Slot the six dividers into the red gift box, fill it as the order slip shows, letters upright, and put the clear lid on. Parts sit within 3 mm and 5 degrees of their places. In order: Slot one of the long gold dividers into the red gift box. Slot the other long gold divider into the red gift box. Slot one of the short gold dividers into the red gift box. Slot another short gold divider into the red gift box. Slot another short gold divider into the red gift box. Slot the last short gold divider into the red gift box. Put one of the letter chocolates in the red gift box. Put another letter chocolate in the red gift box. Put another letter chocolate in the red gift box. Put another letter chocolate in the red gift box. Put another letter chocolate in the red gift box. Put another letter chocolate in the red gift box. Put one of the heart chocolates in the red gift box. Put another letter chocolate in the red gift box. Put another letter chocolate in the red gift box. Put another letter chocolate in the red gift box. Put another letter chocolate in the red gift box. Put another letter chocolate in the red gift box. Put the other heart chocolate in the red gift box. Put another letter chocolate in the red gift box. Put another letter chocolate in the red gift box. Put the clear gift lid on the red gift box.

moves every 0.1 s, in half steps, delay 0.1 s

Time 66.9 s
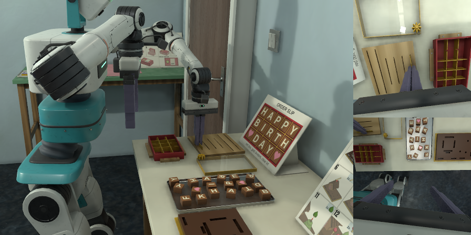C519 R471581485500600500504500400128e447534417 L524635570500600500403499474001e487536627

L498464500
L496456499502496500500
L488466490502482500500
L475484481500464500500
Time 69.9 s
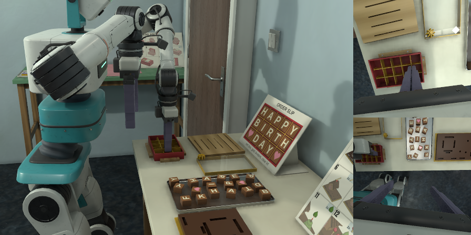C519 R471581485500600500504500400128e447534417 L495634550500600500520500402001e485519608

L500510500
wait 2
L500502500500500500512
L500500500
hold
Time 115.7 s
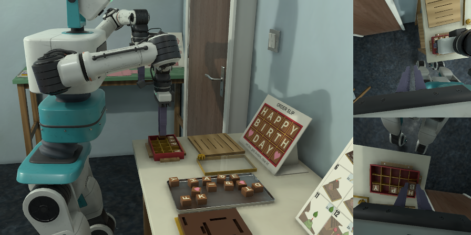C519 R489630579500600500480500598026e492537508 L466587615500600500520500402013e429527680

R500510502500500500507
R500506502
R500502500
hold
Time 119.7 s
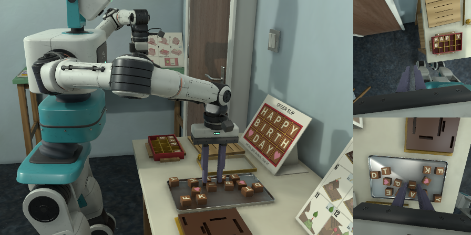C519 R529630488499600500401499487033e478540438 L466587615500600500520500402013e429527680

R498514502
R500518500
R500514500
R500508500
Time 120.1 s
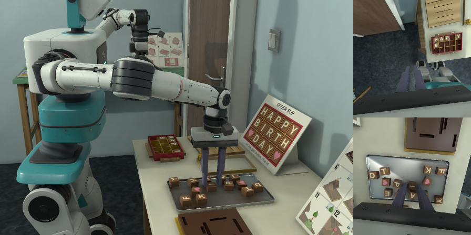C519 R529633488499600500401499487033e478542439 L466587615500600500520500402013e429527680

R500504500
hold
R500500500500500498497
hold
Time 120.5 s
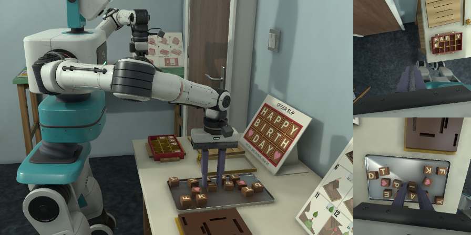C519 R529634488500600500401500487033e478542439 L466587615500600500520500402013e429527680

hold
hold
R500500500500500502497
hold
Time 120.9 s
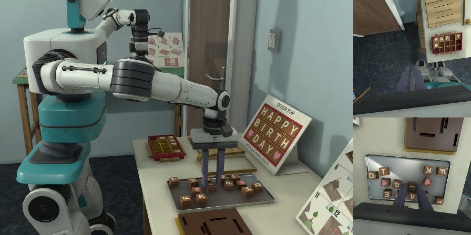C519 R529634488500600500401500487027e478542439 L466587615500600500520500402013e429527680

R500500500500500500497
hold
R500500500500500500497
hold
R500500500500500500497
hold
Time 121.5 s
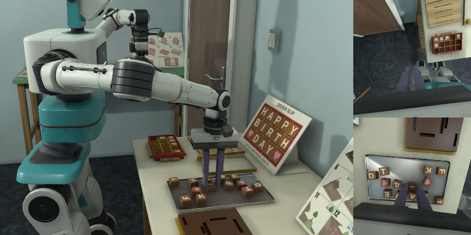C519 R529634488500600500401500487026e478542439 L466587615500600500520500402013e429527680

hold
R500490500
R500478500
R498464502
R495458507
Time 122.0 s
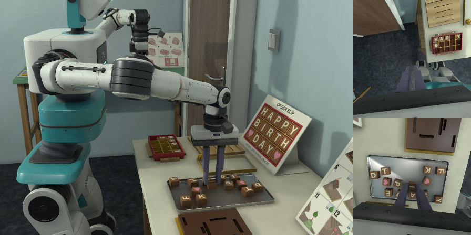C519 R529629488500600500401500487026e478540438 L466587615500600500520500402013e429527680

R488468528
R475486552500498500500
R463496580
R454500601500498500500e531486546
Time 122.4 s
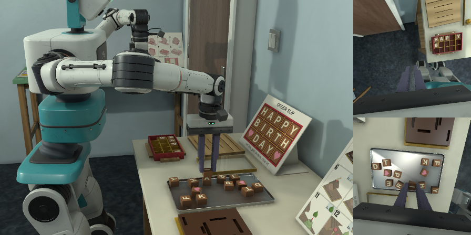C519 R524625499500600500401500486026e480538442 L466587615500600500520500402013e429527680

R449502610e537486559
R447500610500498500500e535488564
R447500610502496502500e534492570
R449500610
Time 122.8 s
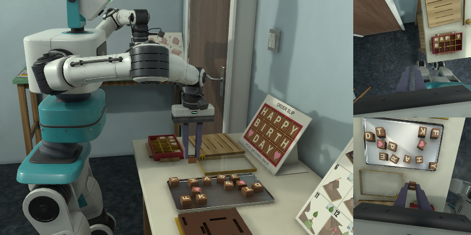C519 R514625521500600499401500484026e486536453 L466587615500600500520500402013e429527680

R447500610500498500500
R447500610500496500500
R449500610
R449500608502498500500
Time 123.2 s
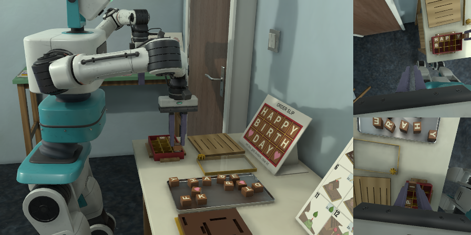C519 R502625546500600499402500482026e493535472 L466587615500600500520500402013e429526680

R450500604502498500500
R455500595
R469502565502498500500
R485504534
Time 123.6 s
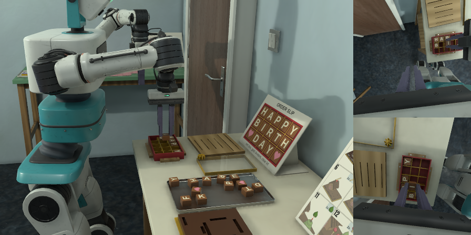C519 R491625569500600499402500480026e494537497 L466587615500600500520500402013e429526680

R496504513e498498512
R499506504
R500506500
R502506498
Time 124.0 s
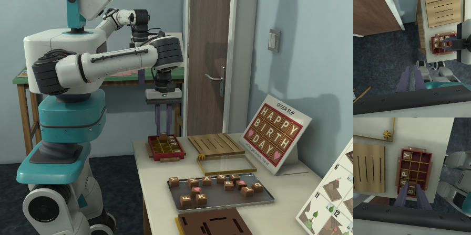C519 R490626571500600500402500480026e494537499 L466587615500600500520500402013e429527680

R502504498
hold
hold
R500504500
R500510500
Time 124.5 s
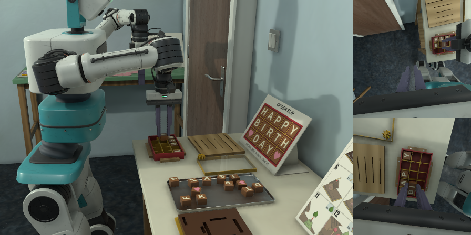C519 R490627571500600500402500480026e494537499 L466587615500600500520500402013e429527680

R500520500
R500524500
R500520500
R502512500500500500507
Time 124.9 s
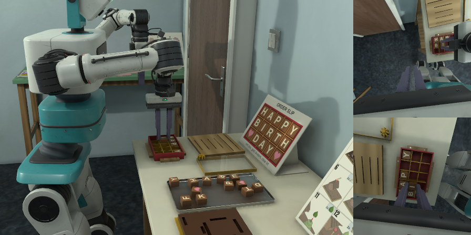C519 R490631570500600500402500480026e495539499 L466587615500600500520500402013e429527680

R500506500
R500502500
hold
hold
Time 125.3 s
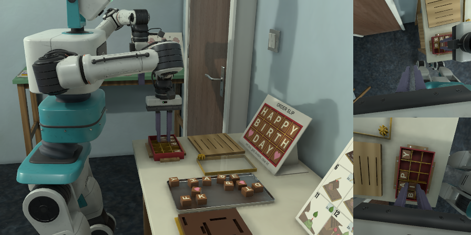C519 R490633570500600500402500480029e495540500 L466587615500600500520500402013e429527680

hold
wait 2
R500494500
R500488500
R500482498
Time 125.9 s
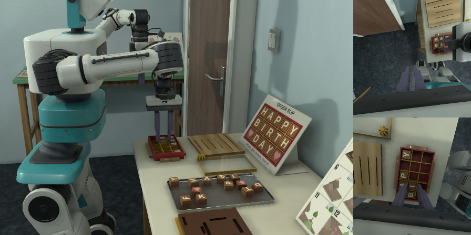C519 R491632570500600500402500480033e495540499 L466587615500600500520500402013e429527680

R503478492
R510484468500504500500
R518494441500508500500
R528500409500512500500
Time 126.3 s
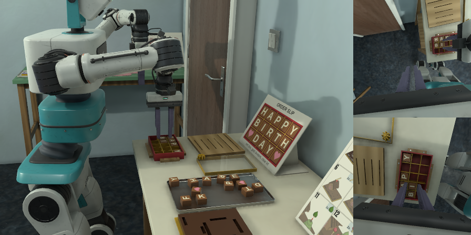C519 R492628565500600500402500482033e495537492 L466587615500600500520500402013e429527680

R533500388500514500500
R536500382500516502500e485486391
R536500382498516502500e477490394
R536500382498514500500e469496393
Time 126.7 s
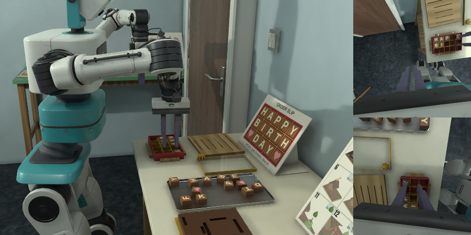C519 R500628541500600501400500494033e492535467 L466587615500600500520500402013e429527680

R536500380498514500500e461498396
R536500382498516500500e456502405
R536502382498516500500e451504412
R536502382498516500500
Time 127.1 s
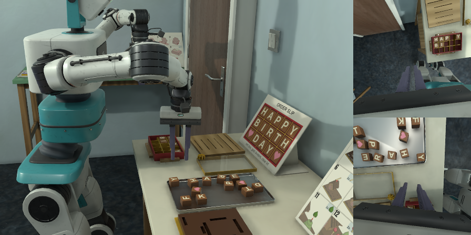C519 R506628518500600501400500504033e485535450 L466587615500600500520500402013e429527680

R536500382498516500500
R533500386498514500500
R530500397498514500500
R522502428498510500500
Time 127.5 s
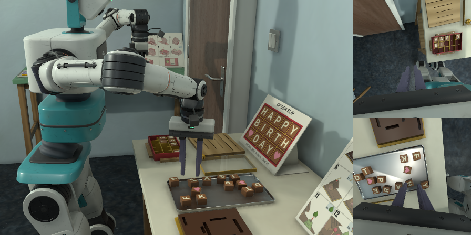C519 R514628492500600501401499515033e472538433 L466587615500600500520500402013e429527681

R513504462 L500500500
R506506485498502498500
R501508496
R500506500500500500500
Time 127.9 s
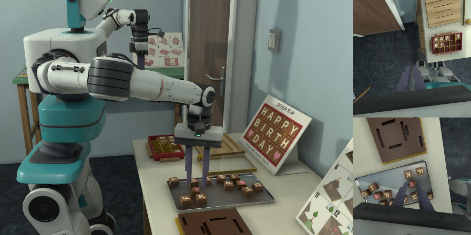C519 R517629481500600500402500520033e468539429 L466587615500600500520500402013e429527680

R500504502
R500502502
hold
hold
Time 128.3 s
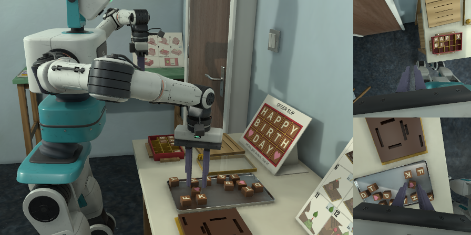C519 R517630481500600500402500520033e468540429 L466587615500600500520500402013e429526680

R500504500
R500508502e505496505
R500512502
R502516500
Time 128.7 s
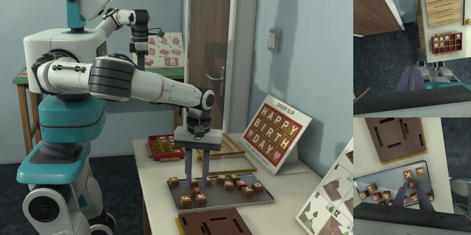C519 R517631481500600500402500520033e468539429 L466587615500600500520500402013e429527680

R500516500
R500508500
R500502500
R500502500
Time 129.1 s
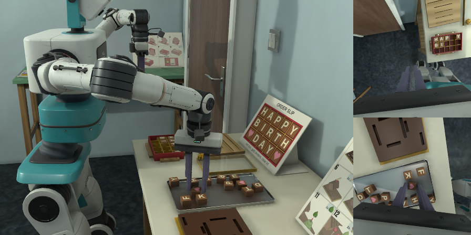C519 R517634481500600500402500520033e469540430 L466587615500600500520500402013e429527680

R500502500500500500497
R500500500
hold
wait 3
R500500500500500500497
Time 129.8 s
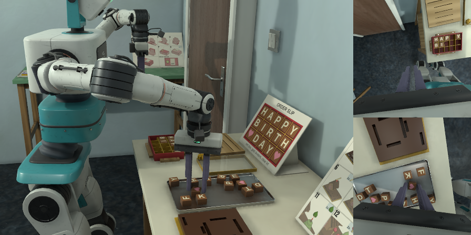C519 R517634481500600500402500520032e469540430 L466587615500600500520500402013e429527680

R500500500500500500497
hold
R500500500500500500497
hold
R500500500500500500497
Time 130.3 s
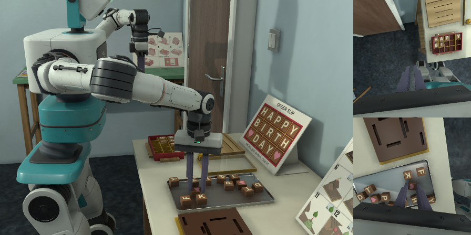C519 R517634481500600500402500520026e469540430 L466587615500600500520500402013e429527680

hold
R500500500500500500497
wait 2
R500490500
R500478500
R500464500
R497458506
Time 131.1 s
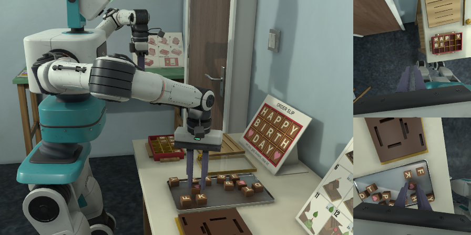C519 R517629481500600500402500520026e468539429 L466587615500600500520500402013e429527680

R490470528500496500500
R481486553500492500500
R469496581500490500500e533484536
R460500603500488500500e545482550
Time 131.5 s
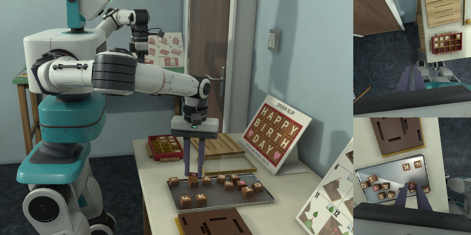C519 R514625490500600500401500516026e470537431 L466587615500600500520500402013e429527680

R457500611500486500500e551486562
R455500611500486500500e552490571
R455500611500488502500e552492580
R457500613502488502500e549494588
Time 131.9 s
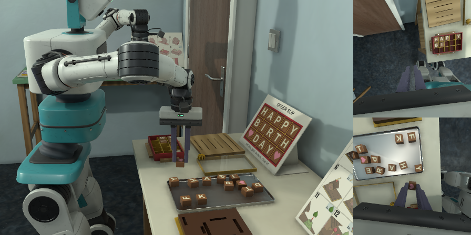C519 R503625517500600499400500505026e484533449 L466587615500600500520500402013e429527680

R457500613502486500500e543496593
R457500613502486500500e536496600
R457500611502486500500
R457498611502486500500
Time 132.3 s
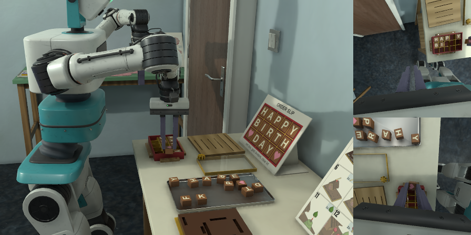C519 R495625539500600499400500496026e491532466 L466587615500600500520500402013e429526680

R457498611502488500500
R457500611500488502500
R458502607500486502500
R463502596502488500500
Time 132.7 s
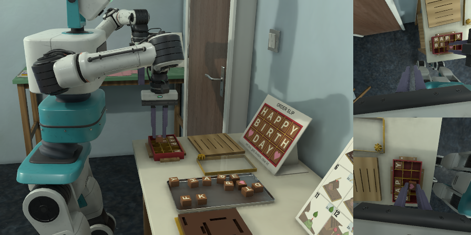C519 R484625567499600499401499484026e494535497 L466587615500600500520500402013e429527680

R475502566502492500500
R487502534502496500500
R496504513
R501508504
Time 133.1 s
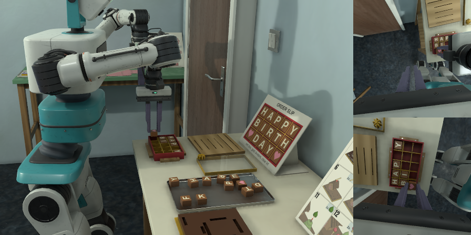C519 R480626577499600499402499481026e493536506 L466587615500600500520500402013e429527680

R502508500502500500500
hold
R500502498
hold
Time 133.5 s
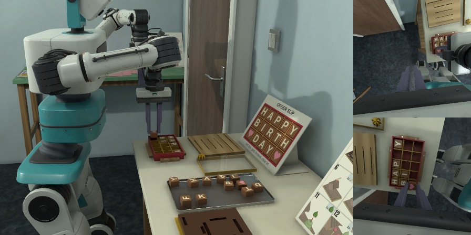C519 R481627577500600500402500481026e493537506 L466587615500600500520500402013e429527680

hold
hold
R500504502500498500500
R500508502
R498516502
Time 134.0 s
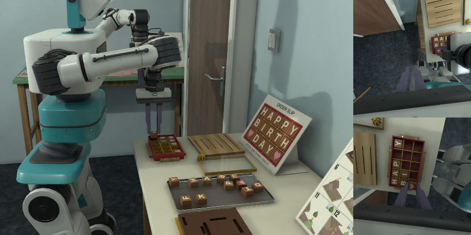C519 R481628577500600500402500480026e493538506 L466587615500600500520500402013e429527680

R498520500
R500518500
R502510500500500500507
R500504500
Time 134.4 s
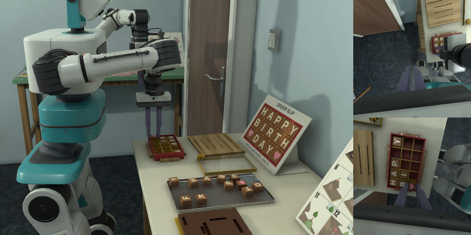C519 R481631577500600500402500480026e493540507 L466587615500600500520500402013e429527680

hold
hold
hold
R500500500
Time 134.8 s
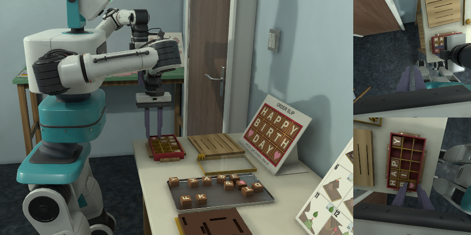C519 R480632577500600500402500480033e493540507 L466587615500600500520500402013e429527680

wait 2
R500496500
R500492500
R502486498
R505482493
R516488471500502500500
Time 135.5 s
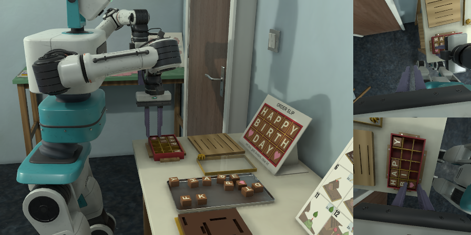C519 R481629577500600500402500480033e493538506 L466587615500600500520500402013e429527680

R531494445500504500500
R547498419500506500500e509484420
R557500401500508500500
R560500395500508500500
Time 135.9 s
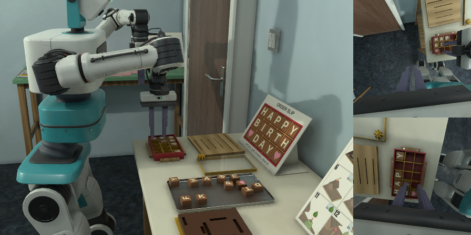C519 R487628566500600500402500482033e495536495 L466587615500600500520500402013e429527680

R562502394498508500500
R562500394498508500500
R562500392498508500500
R562500392498508500500
